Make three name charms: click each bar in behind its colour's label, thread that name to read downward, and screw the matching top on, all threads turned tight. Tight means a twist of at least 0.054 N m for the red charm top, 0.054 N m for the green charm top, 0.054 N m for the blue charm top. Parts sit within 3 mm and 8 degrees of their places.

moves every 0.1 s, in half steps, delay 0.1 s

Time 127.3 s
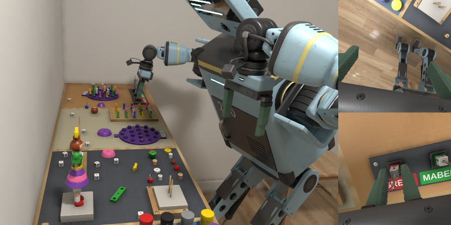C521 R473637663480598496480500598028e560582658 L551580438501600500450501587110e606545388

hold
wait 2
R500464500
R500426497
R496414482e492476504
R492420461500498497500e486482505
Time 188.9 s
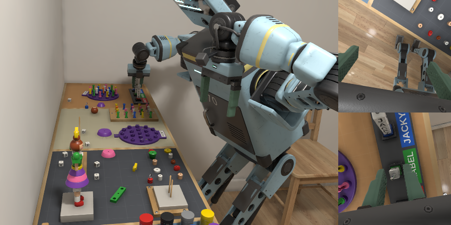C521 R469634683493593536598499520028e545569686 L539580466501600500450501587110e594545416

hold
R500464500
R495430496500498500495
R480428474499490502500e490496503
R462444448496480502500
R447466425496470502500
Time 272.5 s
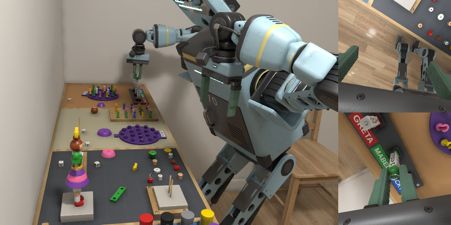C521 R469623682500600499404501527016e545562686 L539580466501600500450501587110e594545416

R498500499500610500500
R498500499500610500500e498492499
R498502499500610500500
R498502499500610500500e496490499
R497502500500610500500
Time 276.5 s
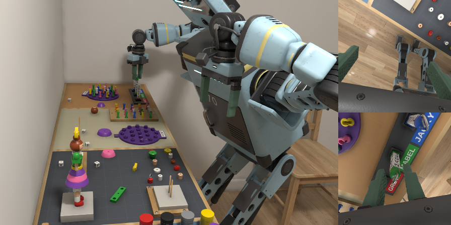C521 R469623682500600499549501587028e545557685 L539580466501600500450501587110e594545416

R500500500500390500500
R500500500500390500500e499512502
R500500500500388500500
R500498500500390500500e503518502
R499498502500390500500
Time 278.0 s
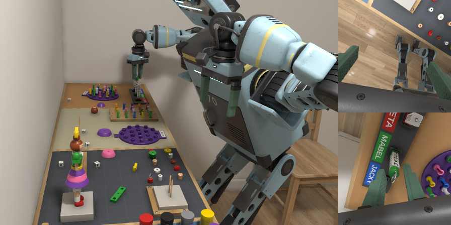C521 R469623682500600499447499415028e545565686 L539580466501600500450501587110e594545416

R500500500500414500500
R500500500500458500500
hold
hold
R500500500500500500482
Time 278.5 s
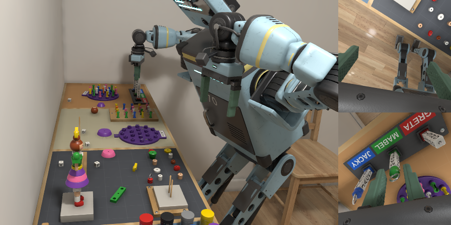C521 R469623682500600499484499401028e545566686 L539580466501600500450501587110e594545416

hold
hold
hold
R500500500500526500500
R500500500500568500500
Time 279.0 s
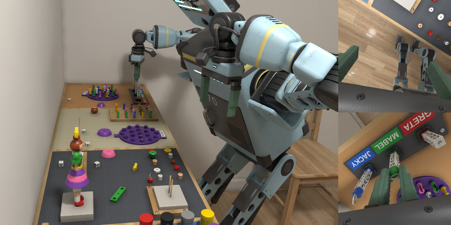C521 R469623682500600499477499403015e545566686 L539580466501600500450501587110e594545416

R500500500500598500500e503496500
R500500500500608500500
R500500500500610500500e503496500
R500500500500610500500
R498500499500612500500e496494499
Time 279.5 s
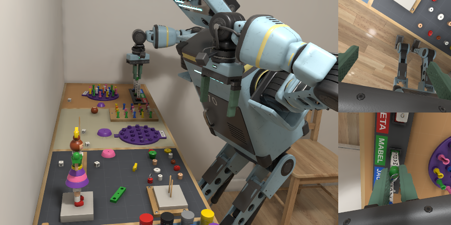C521 R469623682500600499411500455015e545564686 L539580466501600500450501587110e594545416

R498500499500610500500
R498502499500610500500e503492500
R498502499500610500500
R498502499500610500500e498492499
R497502500500610500500
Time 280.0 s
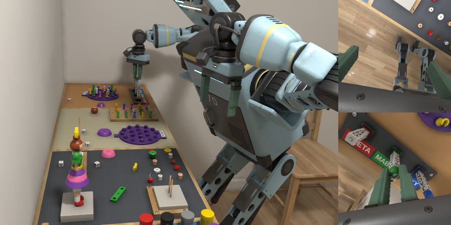C521 R469623682500600499422501563015e545561686 L539580466501600500450501587110e594545416

R497502500500610500500e498490499
R497502500500610500500
R497502500500610500500e498490499
R497502500500610500500
R497502500500610500500e498492499
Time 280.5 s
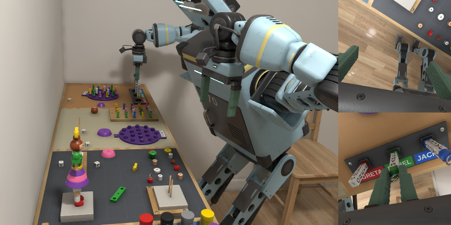C521 R469623682501600499514501599015e545558685 L539580466501600500450501587110e594545416

R497502500500610500500
R497502500500610500500e498488499
R497502500500610500500
R497502500500610500500e497486498
R497502500500612500500
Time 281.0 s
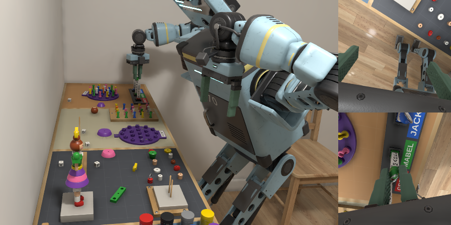C521 R469623682501600499592500539015e544554685 L539580466501600500450501587110e594545416

R497502500500612500500e500488497
R498502499500610500500
R498502499500610500500e498484496
R498502499500610500500
R498504499500610500500e495484496
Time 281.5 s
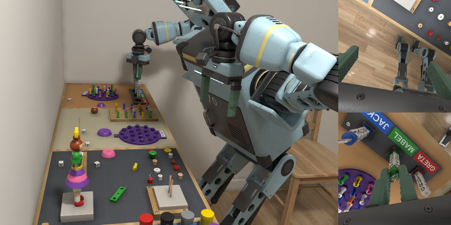C521 R469623682500600499581499441015e543550683 L539580466501600500450501587110e594545416

R498504499500610500500
R498504499500586500500
R498504499500542500500
hold
hold
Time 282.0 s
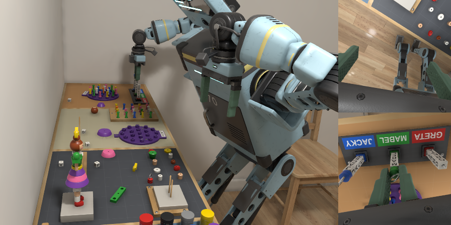C521 R469623682500600499533499405015e543546682 L539580466501600500450501587110e594545416

R498504499498500499513
hold
R500502500
hold
R502498501502492501500e503508502
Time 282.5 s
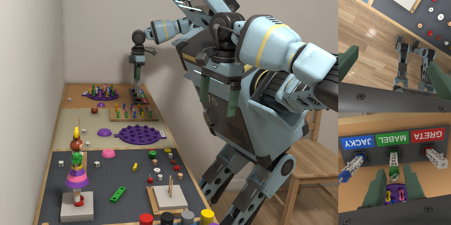C521 R469623682500600499532499405028e542546683 L539580466501600500450501587110e594545416

R500500500502454501500e505516504
R500500500500412500500
R500500500500392500500
R499500502500390500500e505522506
R500500500500390500500
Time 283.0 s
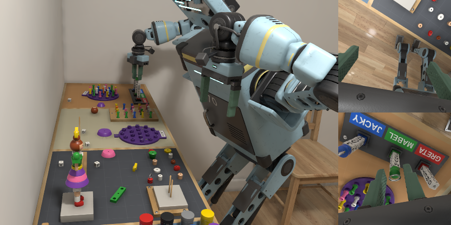C521 R469623682500600499588499453028e543551684 L539580466501600500450501587110e594545416

R499500502500390500500
R500500500500390500500e502518504
R500500500500390500500
R500500500500390500500e505518504
R502500501500392500500
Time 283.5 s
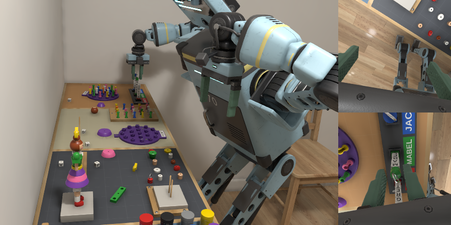C521 R469623682500600500586500552028e544555685 L539580466501600500450501587110e594545416

R500500500500390500500e500516503
R500500500500390500500
R500500500500390500500e500514503
R500500500500390500500
R500500500500390500500e499512502
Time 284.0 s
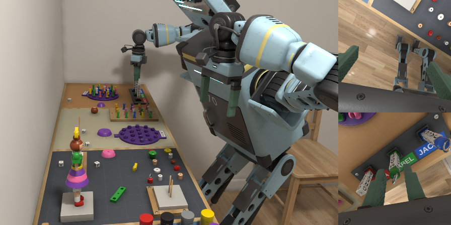C521 R469623682500600499500501600028e545559685 L539580466501600500450501587110e594545416

R500500500500388500500
R500498500500388500500e499512502
R500498500500390500500
R500500500500390500500e499512502
R500500500500390500500
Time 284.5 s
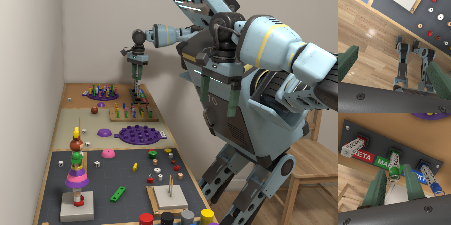C521 R469623682500600499419501559028e545561686 L539580466501600500450501587110e594545416

R500500500500390500500e499514502
R500500500500390500500
R500500500500390500500e502510501
R500500500500392500500
R500500500499392502500e504510501
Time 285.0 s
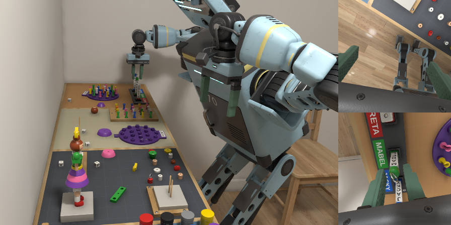C521 R469623682501600499408500461028e545564686 L539580466501600500450501587110e594545416

R500500500500390500500
R500500500500390500500e502512501
R500500500500398500500
R499500502500436500500
R499500502500476500500
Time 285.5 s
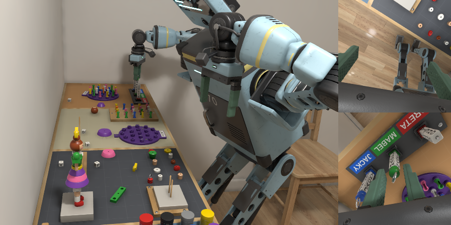C521 R469623682501600499480499402028e545566686 L539580466501600500450501587110e594545416

hold
R500500500500500500482
hold
hold
R500500500
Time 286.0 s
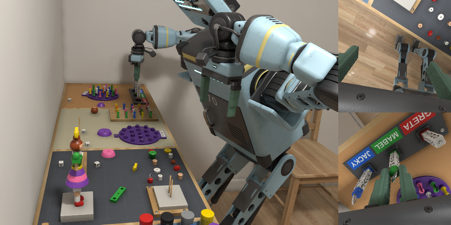C521 R469623682501600499484499401015e545566686 L539580466501600500450501587110e594545416

R500500500500508500500
R500500500500546500500
R500500500500588500500e503498500
R500500500500606500500
R500500500500610500500e503498500
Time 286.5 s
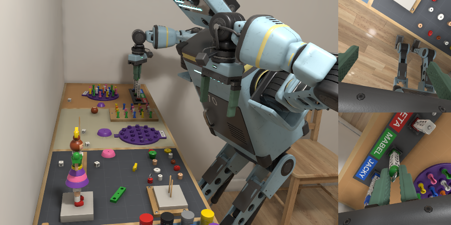C521 R469623682500600499435500424015e545565686 L539580466501600500450501587110e594545416

R500500500500610500500
R498500499500610500500
R498500499500608500500e498490499
R498500499500610500500
R498500499500610500500e500496500
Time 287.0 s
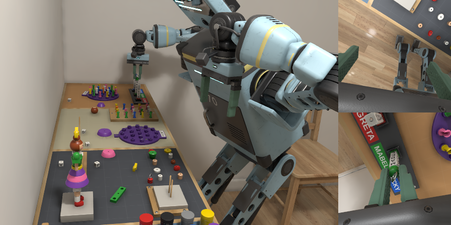C521 R469623683501600499401501516015e545562686 L539580466501600500450501587110e594545416

R497502498500610500500
R497502498500610500500
R497502498500610500500e498492499
R496502499500610500500
R496502499500610500500e500496500
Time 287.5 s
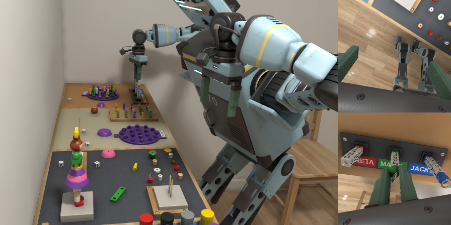C521 R470623682501600499463501593015e545560686 L540580466501600500450501587110e594545416

R496502499500610503500
R494502501500610503500
R494502501500612500500e498490499
R494502501500610500500
R494502501502610501500
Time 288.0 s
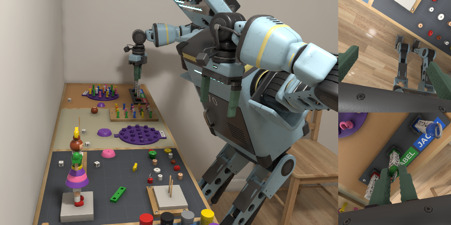C521 R469623682501600499561500579015e544557685 L540580465501600500450501587110e594545416

R496502502502610501500e500488497
R496502502502608501500
R496502502502610501500e497488498
R496502502502610501500
R498502503500612500500e497486498
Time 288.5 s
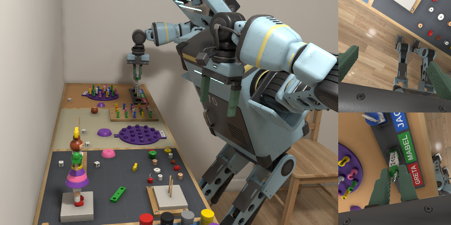C521 R469623682501600499600499499015e544554684 L539580466501600500450501587110e594545416

R498502503500610500500
R499502502500610500500e495484496
R499502502501612498500
R499502502501602498500e494482495
R500502500500564500500
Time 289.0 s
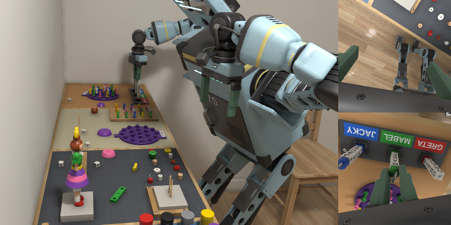C521 R469623682501600499543499410015e542548683 L539580466501600500450501587110e594545416

R500502500500524500500
hold
hold
R500502500500500500513
hold
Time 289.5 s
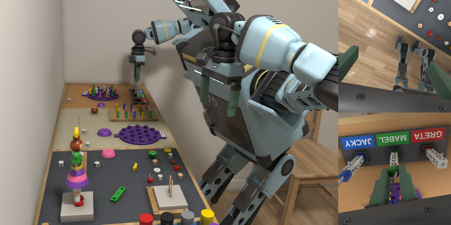C521 R469623682500600499532499405025e542547683 L539580466501600500450501587110e594545416

hold
hold
R500500500500492500500
R500500500500456500500
R500500500500418500500e506518505
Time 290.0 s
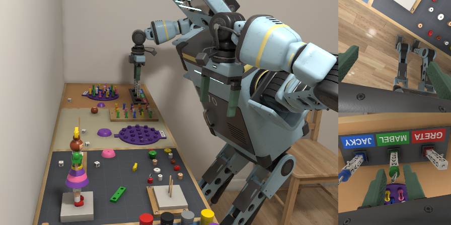C521 R469623682500600499545499411028e542548683 L539580466501600500450501587110e594545416

R500500500500400500500
R500500500499396502500
R500500500499396502500e506518505
R500500503500396500500
R502500501500396500500e502518504
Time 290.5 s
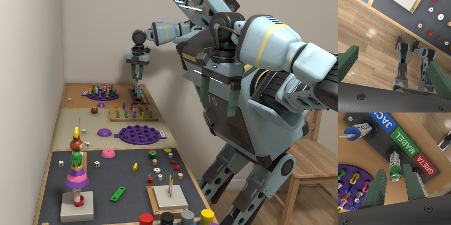C521 R469623682500600499599500486028e544553684 L539580466501600500450501587110e594545416

R500500500500396500500
R500500500500396500500e503516502
R500500500500396500500
R500500500499396502500e503516502
R500498500500396500500
